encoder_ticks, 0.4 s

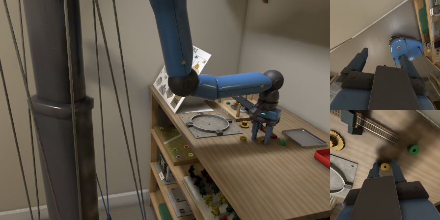R joints 52 6 89 0 -95 -38, 319 -526 876, 0 0 -100, -24 -97 0, 38. L joints 38 -3 116 0 -114 -38, 338 416 974, 0 0 -100, 0 -100 0, 94. Torso joints 802. Base. Camera -678 -551 1367, 85 36 -39, 40 -92 4
2645,2112,3063,2049,968,1613,38,2479,2019,3373,2047,752,1617,94,802,0,0,2048

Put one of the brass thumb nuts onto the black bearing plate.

2644,2113,3062,2049,969,1607,0,2478,2019,3373,2047,752,1617,94,802,0,0,2048
